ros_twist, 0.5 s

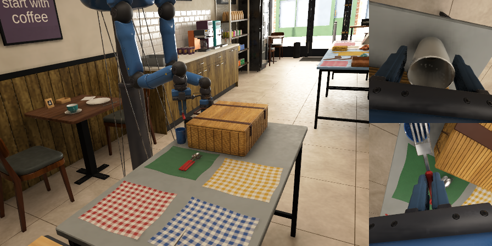R 442 -272 1002, 0 0 -100, 82 58 0, 11. L 384 118 843, 1 0 -100, -1 100 0, 78. Base. Camera 1171 -1452 1451, -49 80 -34, 86 50 -7

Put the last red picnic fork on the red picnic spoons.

right_twist: {linear: {x: 0.000, y: 0.000, z: 0.000}, angular: {x: 0.00, y: 0.00, z: 0.00}}
right_gripper: {position: 0.007}
left_twist: {linear: {x: -0.001, y: 0.000, z: 0.074}, angular: {x: 0.00, y: 0.00, z: 0.00}}
left_gripper: {position: 0.075}
cmd_vel: {linear: {x: 0.000, y: 0.000}, angular: {z: 0.000}}
